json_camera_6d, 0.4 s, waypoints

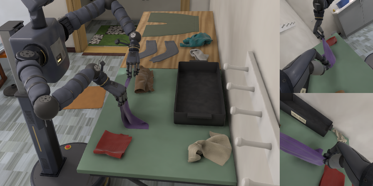R -98 41 1499, 8 77 64, 99 3 -16, 0, tips 13 43 124, 23 53 127, 3 51 126, -13 47 122, -28 49 109. L -58 -103 1711, -4 93 38, 8 -37 92, 0, tips 12 -47 123, 22 -51 126, 8 -56 128, -13 -47 122, -27 -49 110. Base. Camera 1019, -6 -83 -55
{"right": {"position": [-0.098, 0.041, 1.499], "rotation": [0.139, -0.641, 0.755, 0.987, 0.031, -0.156], "gripper": 0.000, "thumb": [0.013, 0.043, 0.124], "index": [0.023, 0.053, 0.127], "middle": [0.003, 0.051, 0.126], "ring": [-0.013, 0.047, 0.122], "little": [-0.028, 0.049, 0.109]}, "left": {"position": [-0.058, -0.103, 1.711], "rotation": [-0.996, -0.063, 0.056, 0.075, -0.373, 0.925], "gripper": 0.000, "thumb": [0.012, -0.047, 0.123], "index": [0.022, -0.051, 0.126], "middle": [0.008, -0.056, 0.128], "ring": [-0.013, -0.047, 0.122], "little": [-0.027, -0.049, 0.110]}, "base": [0.000, 0.000, 0.000]}

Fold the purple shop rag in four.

{"right": {"position": [-0.098, 0.044, 1.494], "rotation": [0.139, -0.640, 0.756, 0.987, 0.032, -0.155], "gripper": 0.000, "thumb": [0.015, 0.048, 0.123], "index": [0.021, 0.043, 0.123], "middle": [0.004, 0.048, 0.125], "ring": [-0.013, 0.048, 0.122], "little": [-0.028, 0.050, 0.109]}, "left": {"position": [-0.058, -0.103, 1.711], "rotation": [-0.997, -0.051, 0.060, 0.075, -0.376, 0.924], "gripper": 0.000, "thumb": [0.020, -0.081, 0.102], "index": [0.019, -0.028, 0.114], "middle": [0.005, -0.040, 0.120], "ring": [-0.013, -0.047, 0.122], "little": [-0.027, -0.049, 0.110]}, "base": [0.000, 0.000, -0.001]}
